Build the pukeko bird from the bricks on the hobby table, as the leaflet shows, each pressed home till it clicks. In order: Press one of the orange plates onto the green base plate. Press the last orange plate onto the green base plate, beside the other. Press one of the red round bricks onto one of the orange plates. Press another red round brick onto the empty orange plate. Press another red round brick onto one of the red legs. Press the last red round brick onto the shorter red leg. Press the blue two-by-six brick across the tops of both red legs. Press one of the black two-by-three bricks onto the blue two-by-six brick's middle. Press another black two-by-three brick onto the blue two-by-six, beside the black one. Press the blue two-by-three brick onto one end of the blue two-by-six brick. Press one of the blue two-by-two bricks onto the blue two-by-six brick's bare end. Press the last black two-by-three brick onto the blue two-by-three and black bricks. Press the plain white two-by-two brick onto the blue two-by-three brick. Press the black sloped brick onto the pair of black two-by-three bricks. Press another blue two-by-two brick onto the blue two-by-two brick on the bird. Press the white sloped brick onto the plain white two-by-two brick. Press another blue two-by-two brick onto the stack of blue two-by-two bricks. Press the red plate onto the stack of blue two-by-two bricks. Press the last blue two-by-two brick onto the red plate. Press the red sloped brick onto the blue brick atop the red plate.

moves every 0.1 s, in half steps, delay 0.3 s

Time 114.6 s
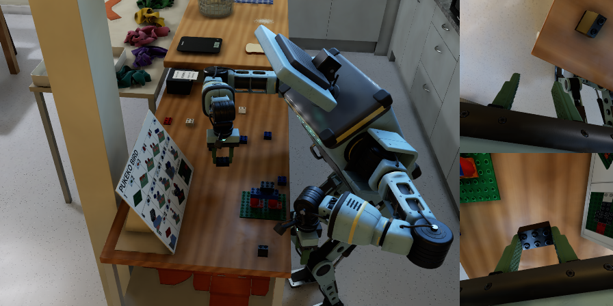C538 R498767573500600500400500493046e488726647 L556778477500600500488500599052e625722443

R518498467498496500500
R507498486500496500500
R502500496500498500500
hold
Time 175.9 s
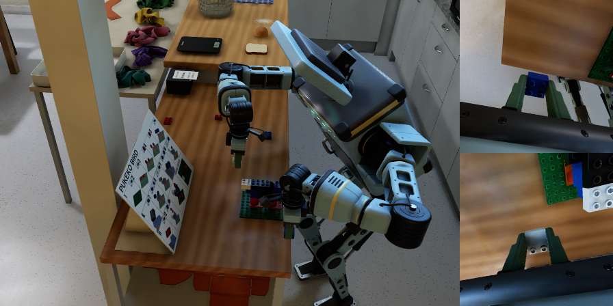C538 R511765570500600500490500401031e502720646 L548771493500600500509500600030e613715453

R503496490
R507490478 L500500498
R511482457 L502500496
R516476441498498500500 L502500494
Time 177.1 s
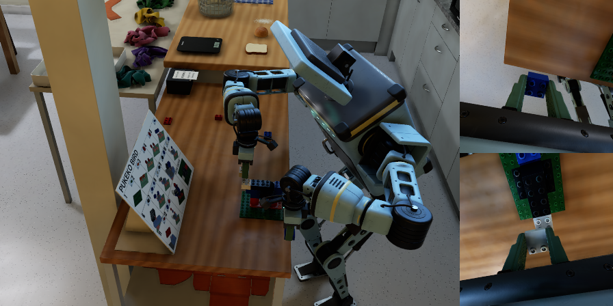C538 R517758548500600500491500400031e508716623 L548771492500600500508500600030e614716453

hold
hold
R504504498
R508510495
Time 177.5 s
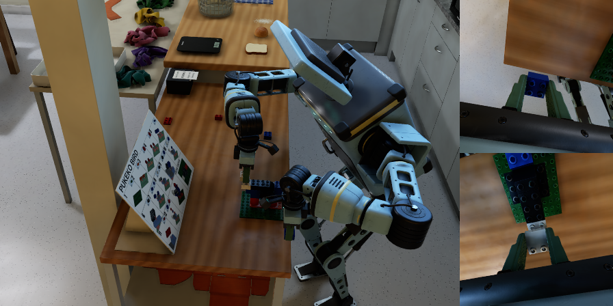C538 R517760546500600499491499400031e508717622 L548771492500600500508500600030e614716453

R508510495
R506508498
R504506498
R504506498
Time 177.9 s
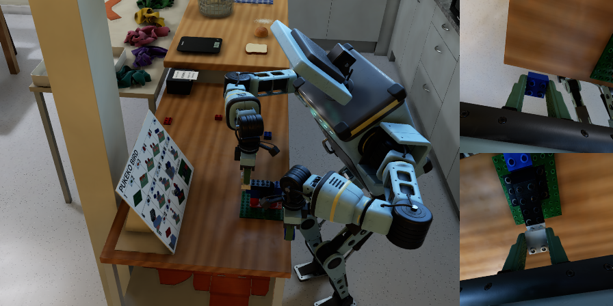C538 R518762546500600499491499400031e508717622 L548771492500600500508500600030e614716453

R502504500
R502506500
R500506500
hold
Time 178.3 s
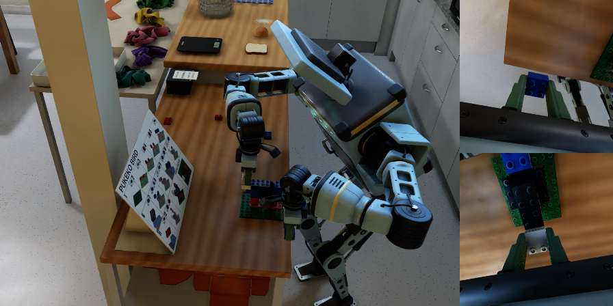C538 R518763546500600499491499400031e508718621 L548771492500600500509500600030e614716453

hold
R500514500
R500522500
R500522500500500498500
hold
R500512500
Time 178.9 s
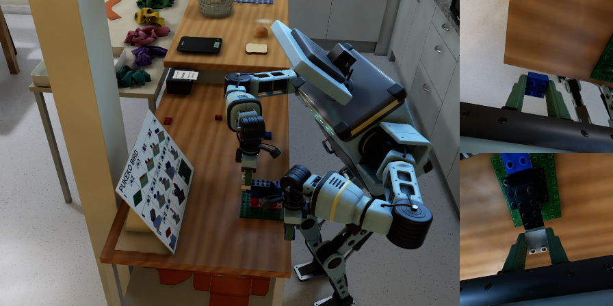C538 R518764545500600499491499400031e508719621 L548771492500600500509500600030e614716453

R502504500
R502502500
hold
hold
R500502500500500500518
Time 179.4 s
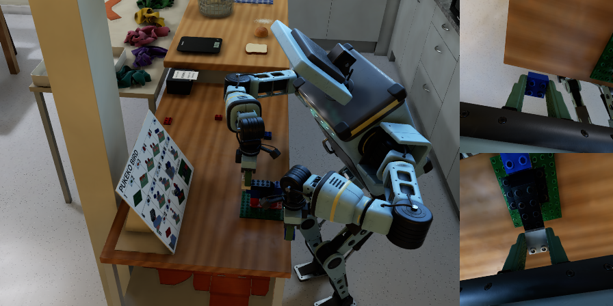C538 R518764545500600499491499400031e508719621 L548771492500600500509500600030e614716453

hold
hold
hold
R500490502 L500498506
R500476502 L499496514
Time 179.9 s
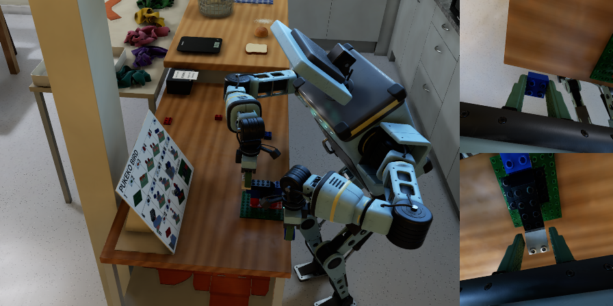C538 R519764545500600499491499400047e508719621 L548771492500600500509500600030e614716453

R494454506500504500500 L498490530
R487432519500510500500 L497484546
R473430542500518500500e492460539 L498482558
R454448567500526500500e484468563 L498480564
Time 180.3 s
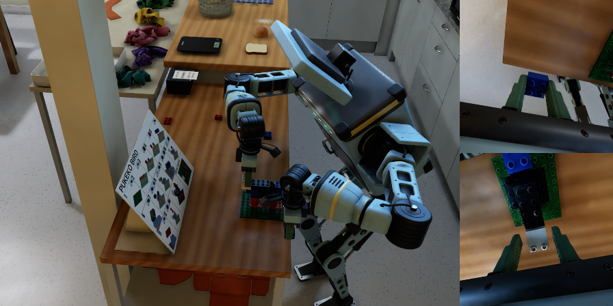C538 R519762546500600499491499400049e508718621 L548771493500600500508500600030e613715453

R441470584500530500500e479482584 L496480568
R438488590500532500500e482482595 L496480568
R438498590500532500503e488484593 L496480566
R440508592500532498500e492496591 L496482566
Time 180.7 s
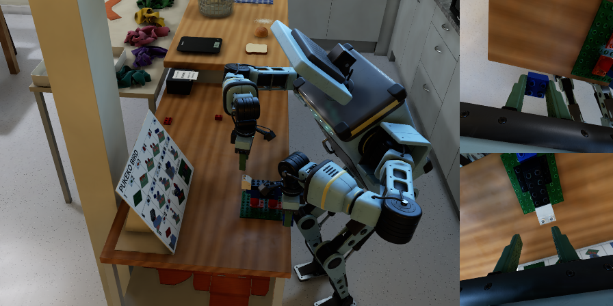C538 R511748556500600499475499403049e505710634 L547766506500600500508500600030e603711456

R440514590502532498500 L496482566e452476527
R438514590502532500500 L496480566e452470531
R440518590500532500500 L496482566e450472535
R440522590500532500500 L496486566e448478539
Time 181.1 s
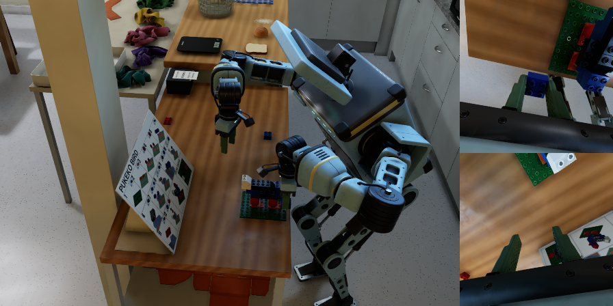C538 R498748576500600499453499412052e503709654 L546762521500600500509500600030e593706462

R440522590500532502500 L496488562e454480537
R440524588502532500500 L498498556
R442526588502532500500 L499508540
R442528588502532500500 L499514518
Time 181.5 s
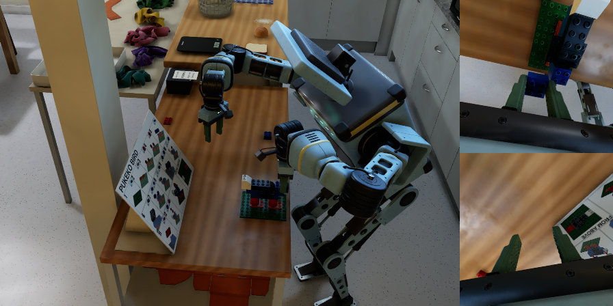C538 R487751593500600499436499424052e504711667 L545759534500600500508500600030e584702467

R442528588500532500500 L500514502
R441530586500532500500 L500508498
R442532588500532502500e515510541
R442532588502532502500
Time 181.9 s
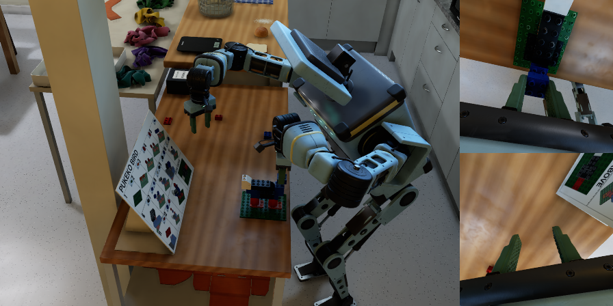C538 R474757612500600500419500441052e507715680 L545760542500600500508500600030e578700473

R443532586502532500500
R443536586500532500500
R441536586500532500500
R441536586500532502500
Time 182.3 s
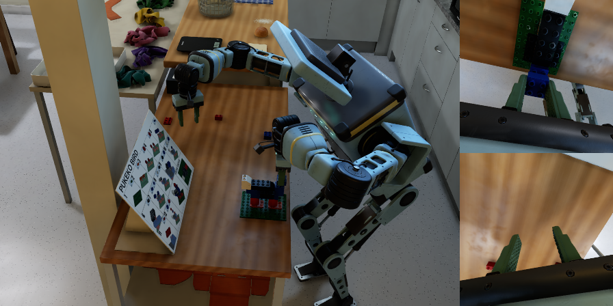C538 R459764633500600500406500465052e510720690 L545761542500600500509500600030e578701473

R443540584502532502500e500510502
R445542584502532500500e498510494
R449542577500528500500e491514487
R454546569500524502500
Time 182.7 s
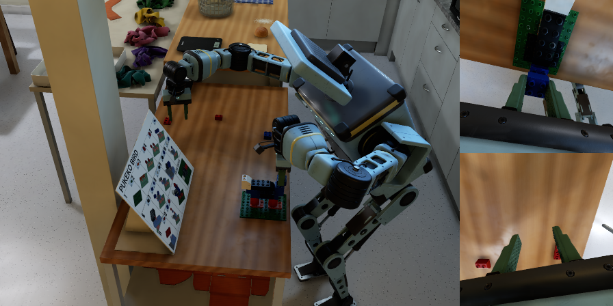C538 R447772652500600499401500489052e511723693 L545761542500600500509500600030e578701473

R467544548502516502500
R482534525
R494522506
R498510500
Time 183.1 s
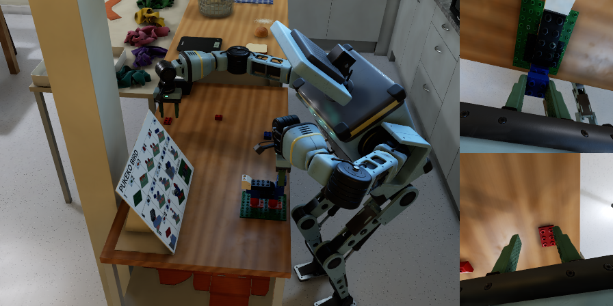C538 R437781666501600499400501507052e510726690 L545761542500600500509500600030e578701473

hold
hold
R498512502500498500500 L498504502
R496522506 L498508504
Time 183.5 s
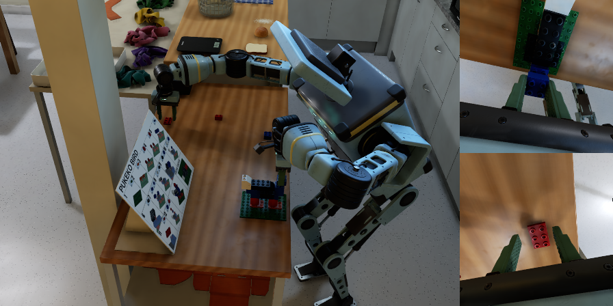C538 R435786669500600500401500510052e509728689 L545761542500600500509500600030e578701473

R498522504 L496510504
R500516502 L496508502
R500510500 L496506500
R500506500500498500460 L496504500
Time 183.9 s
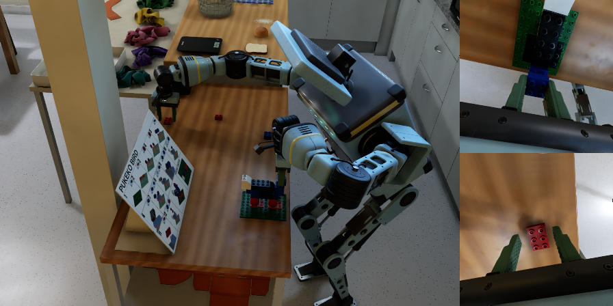C538 R435789670500600500400500509052e509730688 L545761543500600500508500600030e577701473

R500502500500498500460 L494502500
R500500500500500500460
R500500500500500500469 L498504500
L502506500
